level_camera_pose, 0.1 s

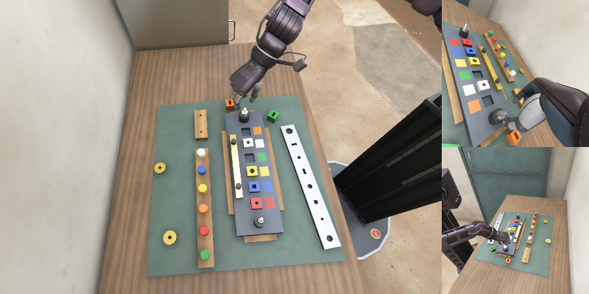R 49 494 389, -1 100 0, -83 -1 -56, 19, tips 13 18 105, 12 61 106, 5 36 60, -8 34 52, -18 33 47. Base. Camera 599, -3 89 46, 100 3 0
R512624347499600500417499444019t500500500i500500500m500500500r500500500l500500500 B500500500

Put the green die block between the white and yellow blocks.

R512621347499600500417499444017m500500502r500500502l500501501
